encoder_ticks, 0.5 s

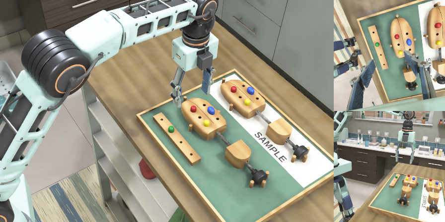R joints -10 32 15 71 -8 78 -80, 565 187 189, 1 1 -100, 97 24 1, 80. Torso joints 424. Base. Camera 232 -545 1012, 23 63 -74, 94 -33 1
1934,2407,2215,2854,1960,2934,1140,80,424,0,0,2048

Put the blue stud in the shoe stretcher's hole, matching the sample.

1937,2394,2217,2869,1964,2938,1140,80,424,0,0,2048
